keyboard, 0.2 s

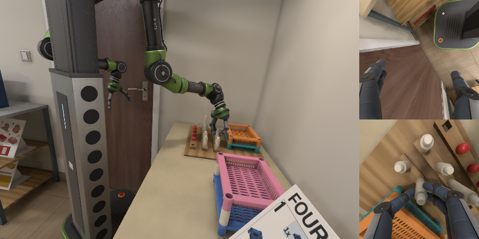R 248 345 875, 0 100 0, -73 0 69, 12, tips 0 -14 145, 12 15 146, -12 15 147. L -384 273 1104, 21 96 20, -68 29 -67, 126, tips 0 75 145, 12 -74 147, -12 -74 147. Base. Camera 437, 2 31 95, 100 -8 0

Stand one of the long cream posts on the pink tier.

R> d1 r14 w1 e1 x12 middle 0 -1 0
